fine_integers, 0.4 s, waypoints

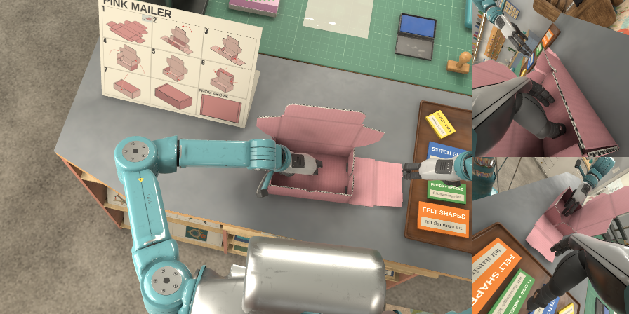R 510 -300 85, 19 -23 -95, 7 97 -22, 96, tips 15 -12 123, 21 106 124, 4 107 125. L 481 31 19, 22 3 -98, -27 96 -3, 50, tips 15 -14 125, 21 -78 126, 4 -80 125. Base. Camera -19 97 1283, 37 8 -93, 22 -97 1
51045,-29950,8549,665,29212,-3330,9600,1494,-1212,12284,2148,10624,12381,374,10665,12497,48128,3061,1884,-4011,28939,59,5000,1525,-1401,12462,2095,-7849,12603,444,-7953,12532,0,0,0

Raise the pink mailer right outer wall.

51314,-31260,5021,495,29073,-4947,9600,1497,-1222,12282,2132,10690,12336,378,10682,12495,48130,3219,469,-4067,29015,64,3541,2045,-2335,12429,2113,-7745,12544,450,-7892,12526,-3,-1,-1
